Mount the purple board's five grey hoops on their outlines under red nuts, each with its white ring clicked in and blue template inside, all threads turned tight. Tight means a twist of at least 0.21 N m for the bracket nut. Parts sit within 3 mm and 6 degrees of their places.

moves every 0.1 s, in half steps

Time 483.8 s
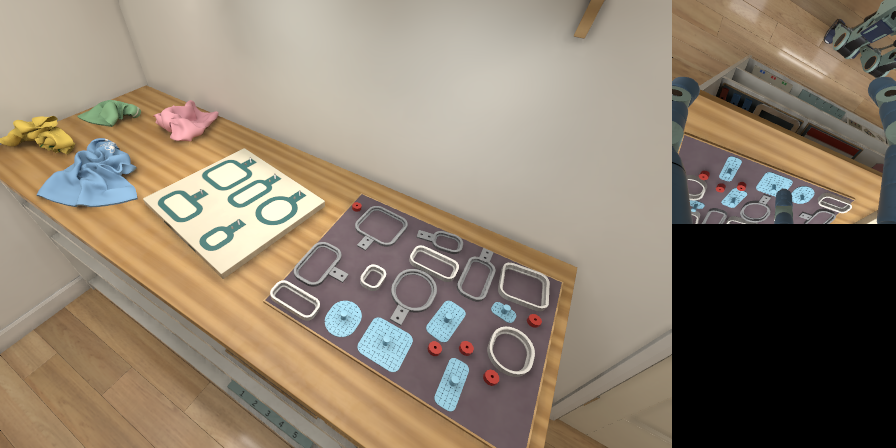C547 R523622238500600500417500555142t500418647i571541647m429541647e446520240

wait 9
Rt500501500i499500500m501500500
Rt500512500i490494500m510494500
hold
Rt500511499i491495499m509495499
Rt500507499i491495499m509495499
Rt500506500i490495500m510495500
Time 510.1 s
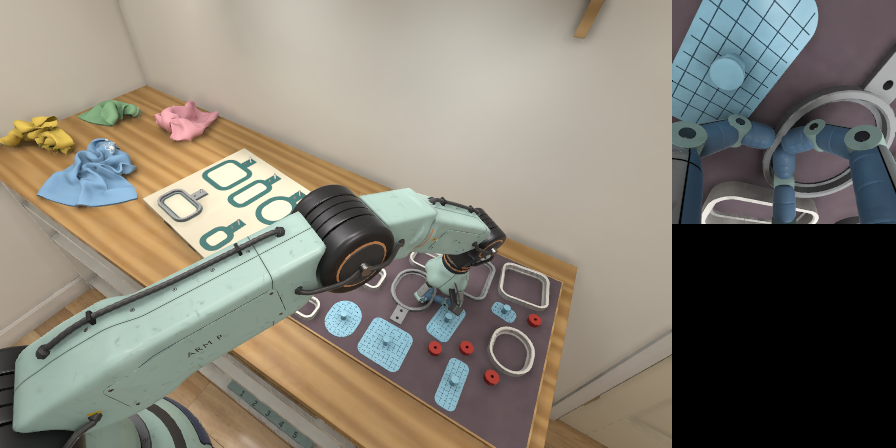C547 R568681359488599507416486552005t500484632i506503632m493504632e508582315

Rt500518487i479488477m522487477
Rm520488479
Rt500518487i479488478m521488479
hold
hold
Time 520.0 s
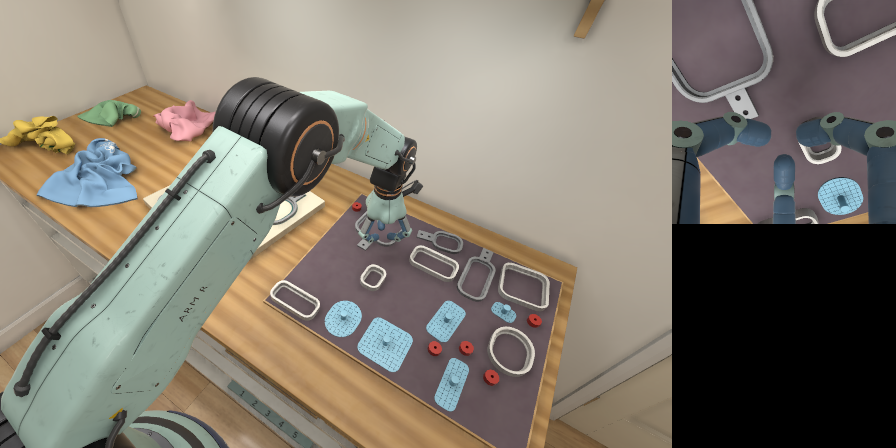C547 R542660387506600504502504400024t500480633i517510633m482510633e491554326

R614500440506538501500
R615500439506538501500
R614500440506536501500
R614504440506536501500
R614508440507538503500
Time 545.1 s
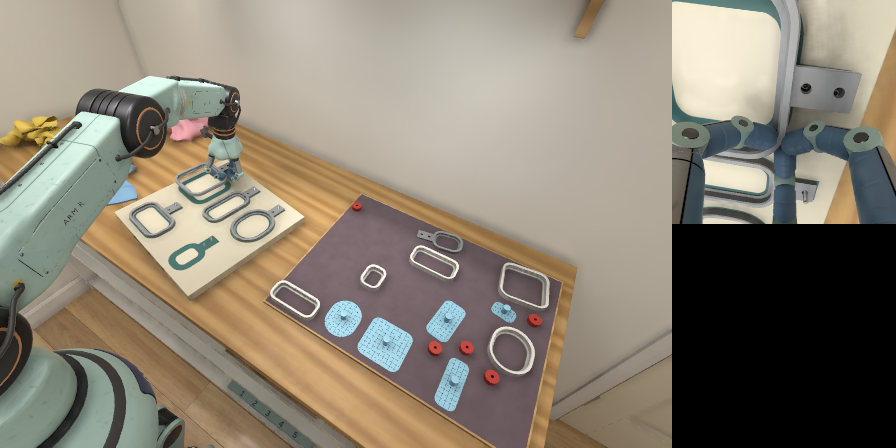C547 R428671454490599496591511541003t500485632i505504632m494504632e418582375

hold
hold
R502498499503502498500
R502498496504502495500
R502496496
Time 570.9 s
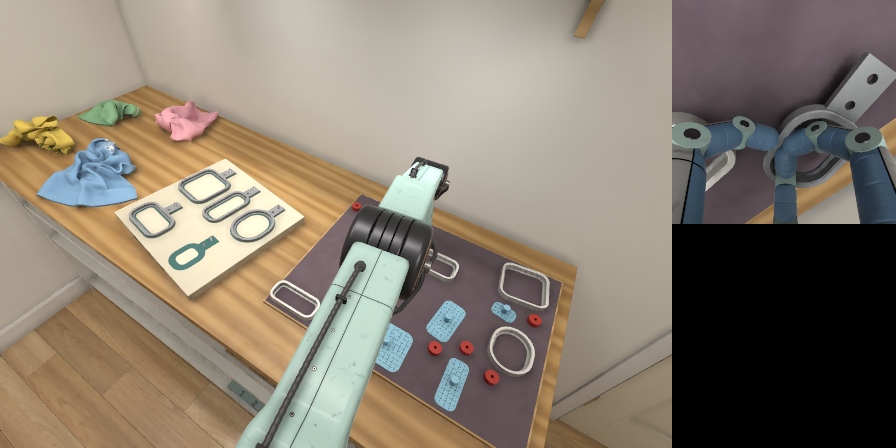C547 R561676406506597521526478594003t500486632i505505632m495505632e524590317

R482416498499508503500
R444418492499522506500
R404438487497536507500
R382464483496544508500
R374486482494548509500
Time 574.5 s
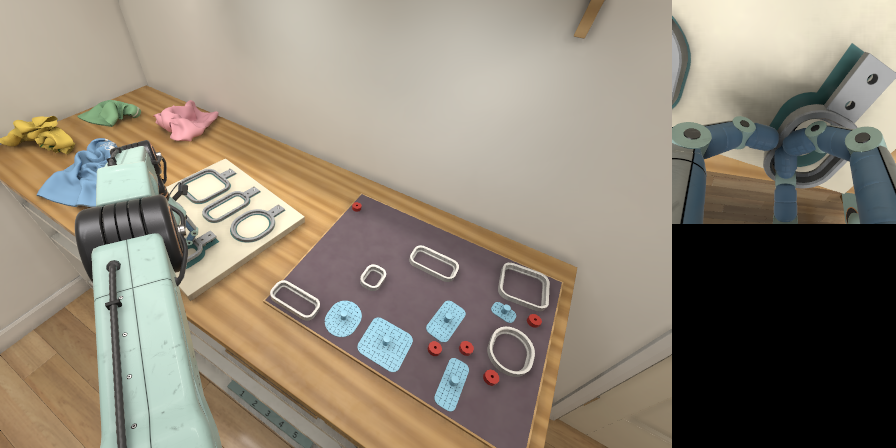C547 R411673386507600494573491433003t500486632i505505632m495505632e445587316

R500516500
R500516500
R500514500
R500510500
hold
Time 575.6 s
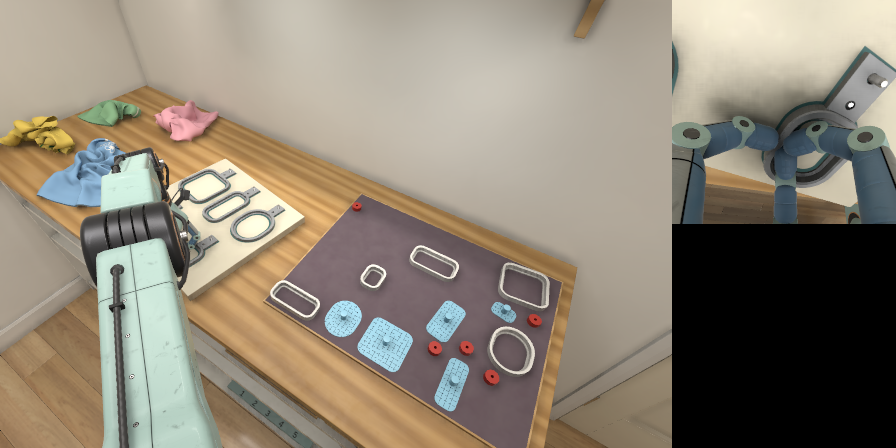C547 R411677386507600494573491433005t500486632i507505631m493505631e445590316

Rt500495501
Rt500496501i508503502m492503502
Rt500498500
Rt500500499i501501500m496501501
R500494500t500501500
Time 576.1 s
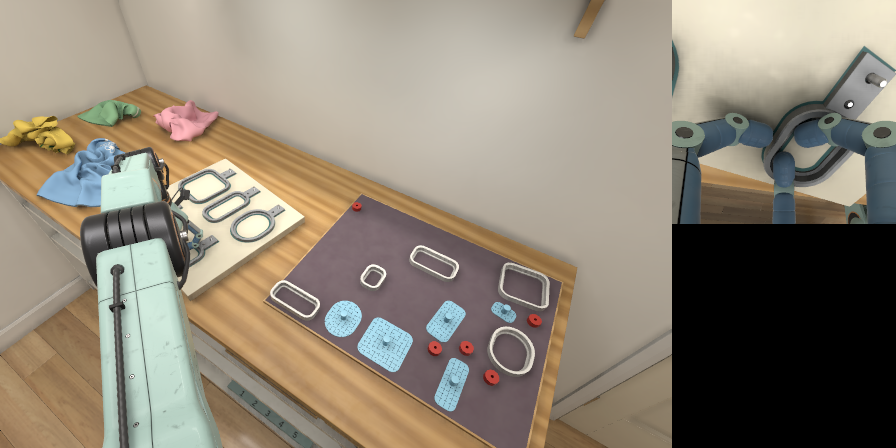C547 R411677386507600494573491433020t500481632i516509633m484509633e445590316

R500480500
R500458500m500501500
R500440500m501500500
R500438500
R500452500
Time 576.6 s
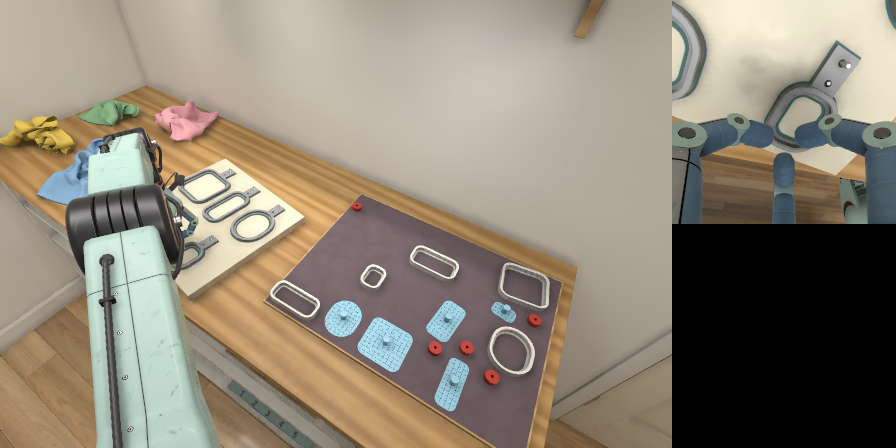C547 R411664386507600495573491433020t500482633i515509633m484509633e445581315

R500472500500500500500
R500488500
hold
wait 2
Rt500497502i502501502m498501502
Rt500484511i514508511m487508511
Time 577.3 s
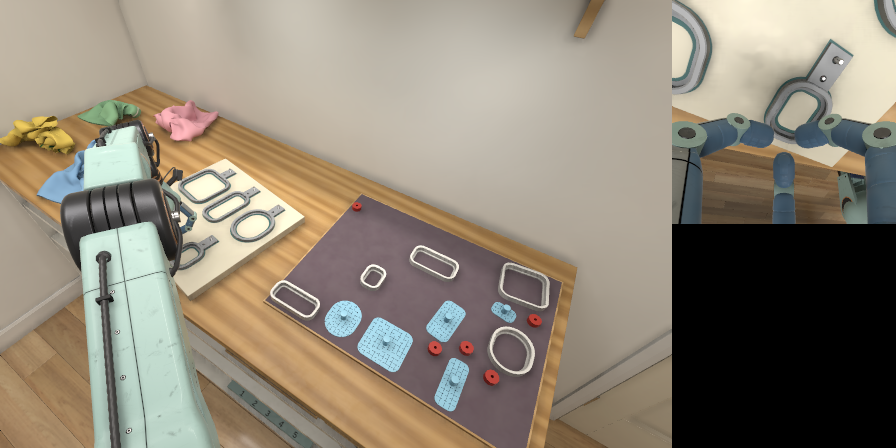C547 R411661386507600494573491433021t500482633i516509633m484509633e446579314

Rt500463516i534519517m466519516
Rt500445512i548527512m452528512
Rt500453503i543524503m457525503
Rt500470497
hold
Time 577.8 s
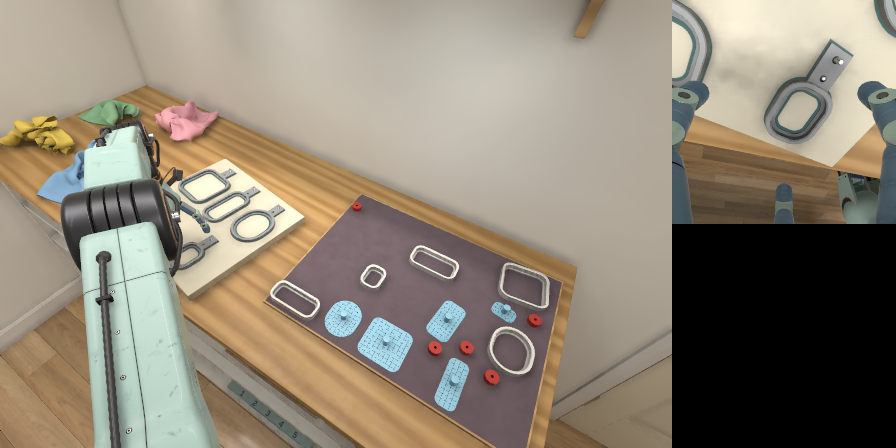C547 R411661386507600494573491433140t500422648i567539648m432539648e446579314

Rt500496499
hold
R509496499500496500500t500513501i490494500m510494500
R521490495498490501500t500514500
R541486489498480501500i490495500m509495500
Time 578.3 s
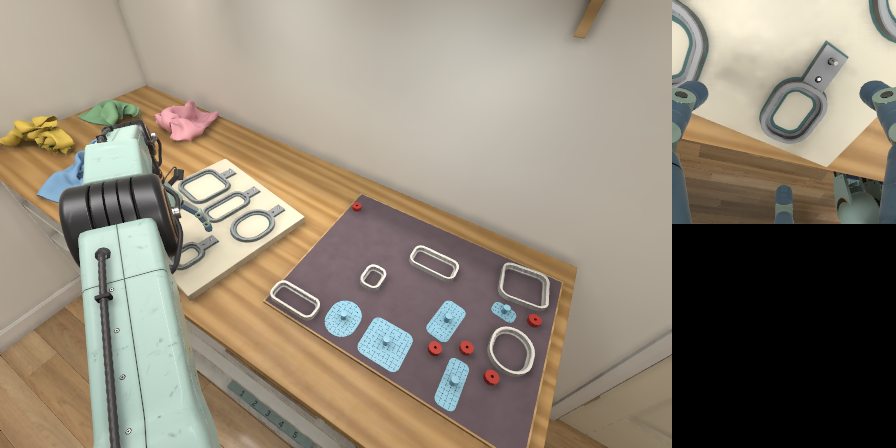C547 R414660385507600494576491436128t500428648i563536647m437536647e447576314

R563488482499468503500t500506499i491495499m508495499
R581492477498460504500t500505500i490495500m509495500
R593494473498454504500t500505500i490494500m509495500
R599496471497450502500t500506500i490494500m510494500
R602496472497448502500t500507500i490494500m509495500
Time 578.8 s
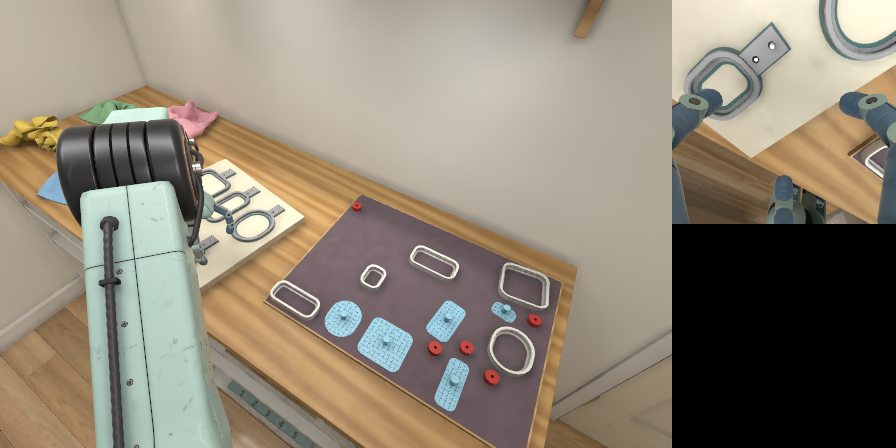C547 R436659379506600496595493470103t500437647i549528647m449529647e460555311

R604498471497448502500t500508500i490494500m509494500
R604498471497448502500t500508500i490494500m510494500
R602500472497448502500t500508500i490494500m510494500
R602500472498448504500t500508500i490494500m510494500
R604498471498448504500t500508500i489494500m511494500
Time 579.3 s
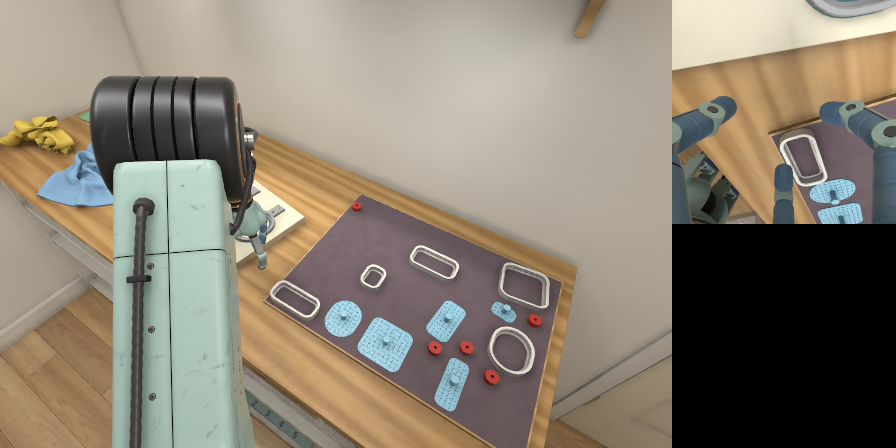C547 R464659371505600497598496519072t500449647i535520647m463521647e475543306

R604498471497448502500t500511500i489494500m511494500
R605500470497448502500t500512500i491495500m511494500
R602500469497448502500t500512500i495497500m505497500
R602500469498446501500t500512500i497498500m505497500
R601500468498448501500t500504499i498499499m503499499
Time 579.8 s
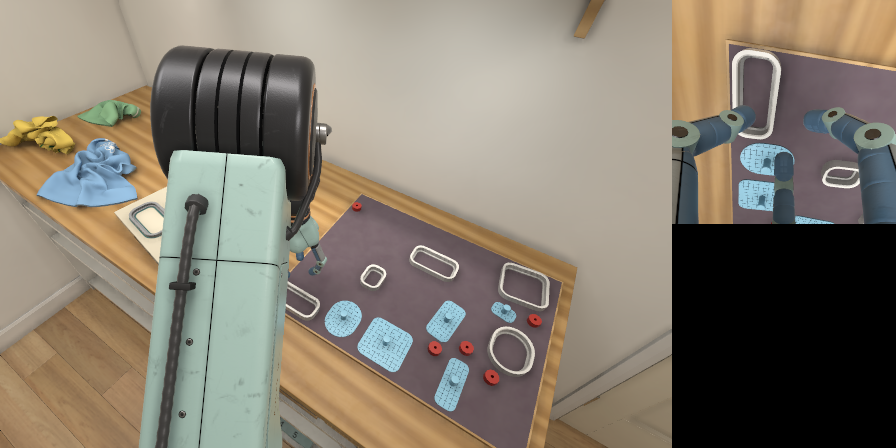C547 R493659362503600497577499564043t500466647i524514647m475514647e490537302

R603500466498448501500t500507497i488493495m513493495
R602500465498446501500t500505500i499500500m501500500
R599498464498446501500t500509498i491495496m510494496
R601500463498448501500t500518493i482489489m519489489
R600500462499448503500t500501500i501500500m500499500
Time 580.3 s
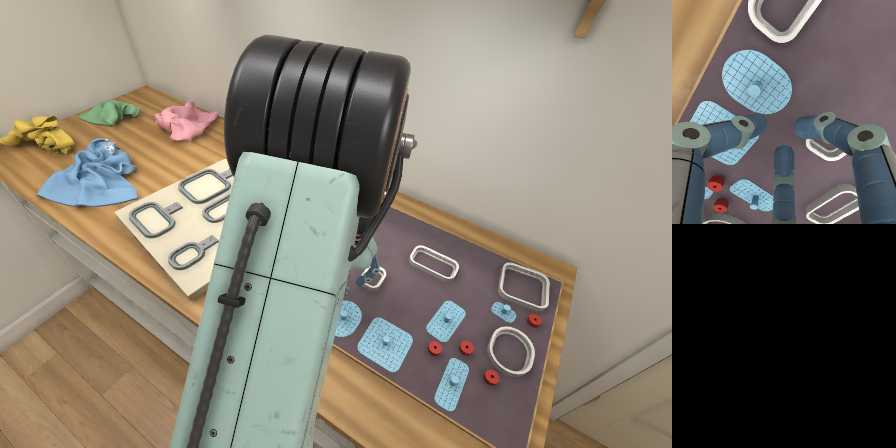C547 R521659352503600498536501593017t500479644i513507642m488507642e505533296

R598500460499446503500t500495503i510506504m490506504
R599500457500446500500
R598500455500448500500
R596500452498448501500m496502501
R596500449498446501500
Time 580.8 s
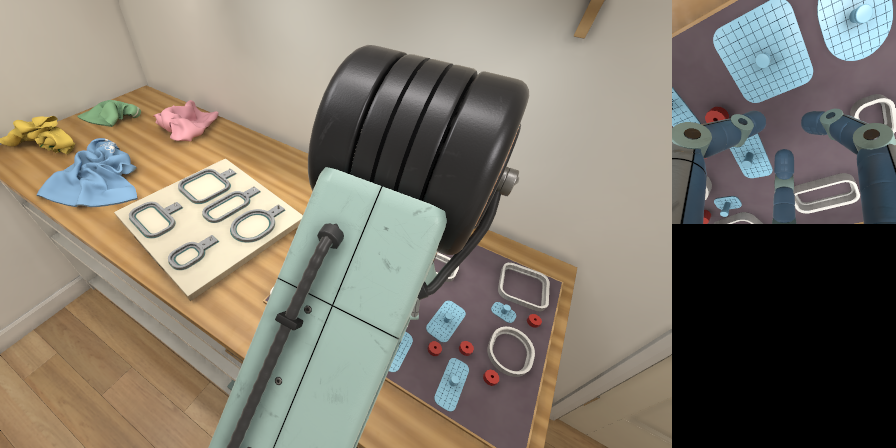C547 R548658340501600499487501599035t500474647i522513646m478513646e518533289

R594500446500446500500
R590500444500448500500
R589502442500448500500
R589504442500448500500
R586508444500450500500
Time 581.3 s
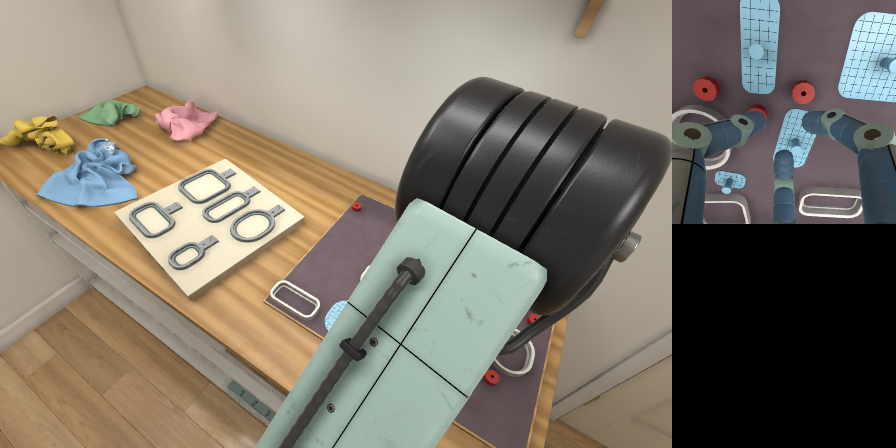C547 R573659324500600500441500581036t500474647i522513646m478513646e531534282

R578512447500454500500
R568520454500462500500
R555528463499468498500
R536530475499478498500
R518526488500488500500
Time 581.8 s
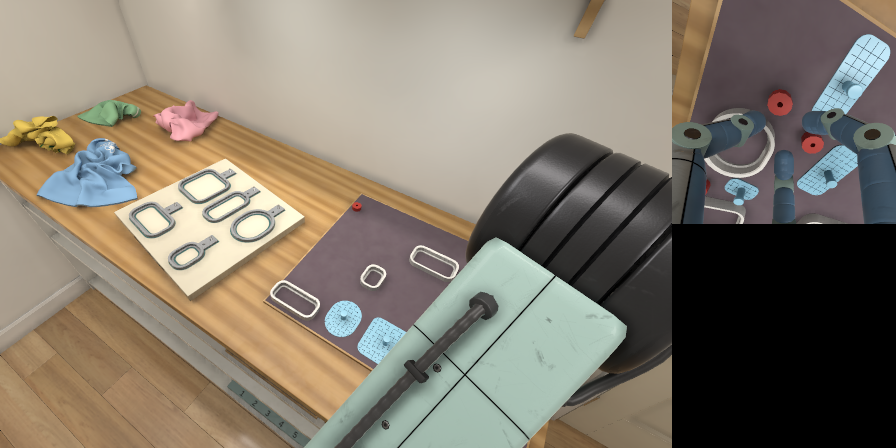C547 R590665312499600500417500556036t500474647i522513646m478513646e542540278

R507520496
hold
hold
hold
R497516495
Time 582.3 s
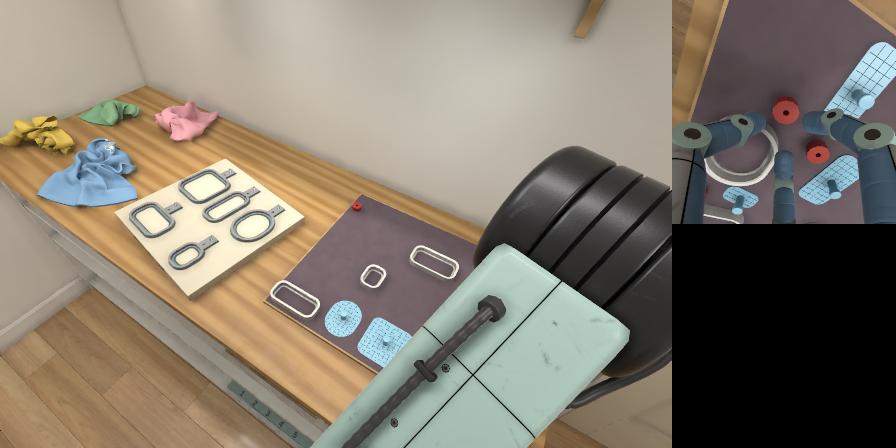C547 R591667312499600500416500555036t500474647i522513646m478513646e544542278

R494530492
R497538495
R500536500501500497500
R498530501
R500518500
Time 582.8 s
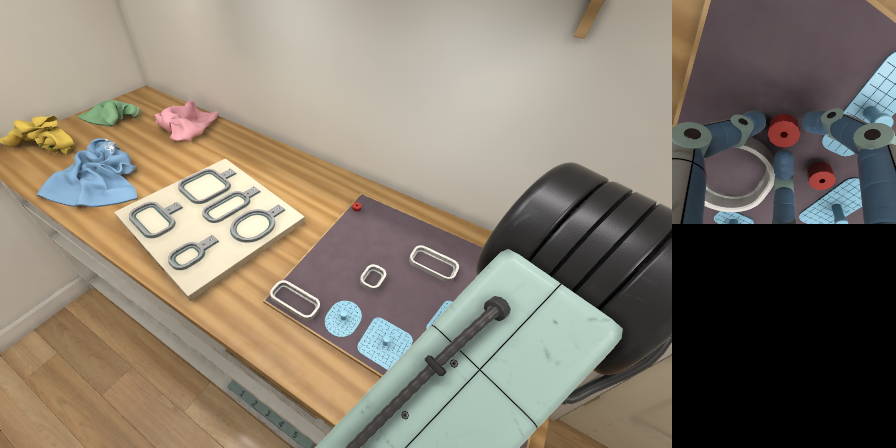C547 R590676311500600500416500555036t500474647i522513646m478513646e546546280

R499510498
hold
hold
Rt500505500i497498500m504498500
hold
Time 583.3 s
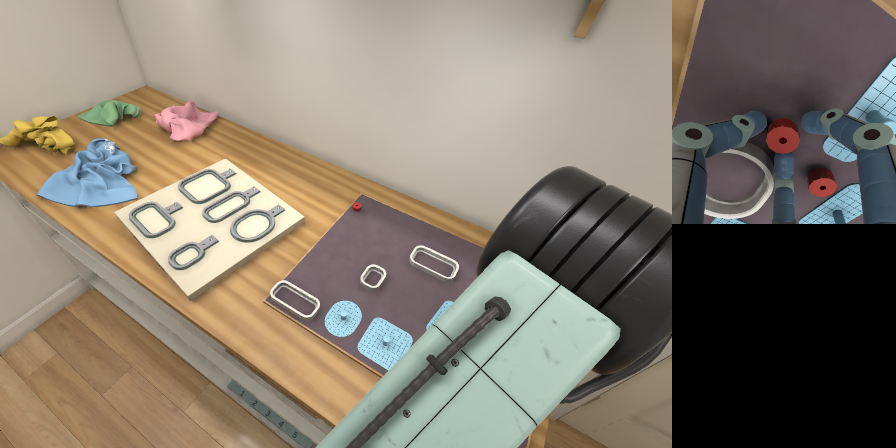C547 R590678311500600500416500555032t500476647i521512646m479512646e547547280

Rt500505500m504498500
Rt500505500i497498500m504498500
Rt500505500i497498501m504498500
Rt500505500i497498501m504497500
Rt500501500i500500501m501499500
Rt500505497i494497496m507496496
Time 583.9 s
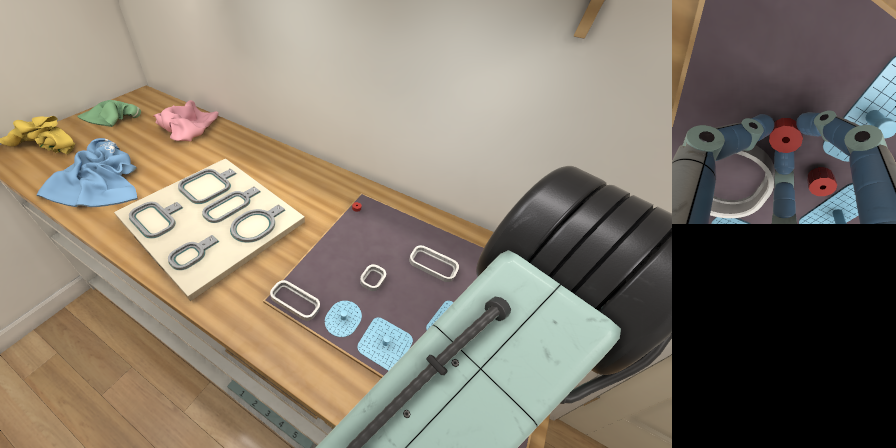C547 R590677311501600500416500555024t500481647i518511647m483510647e547547280

Rt500510495i488493493m513492493
Rt500514493i483491490m517490490
Ri485492492m516490491
hold
hold
